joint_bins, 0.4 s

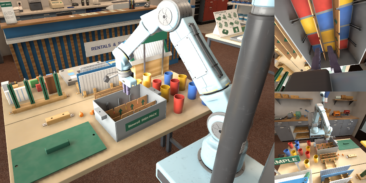R joints -12 33 3 100 -17 55 89, 562 124 155, 0 -1 -100, -100 -4 0, 18. Torso joints 512. Base. Camera -241 535 661, 75 -44 -50, -53 -85 -3

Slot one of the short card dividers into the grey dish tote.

135 169 130 46 112 179 107 63 128 128 128 128
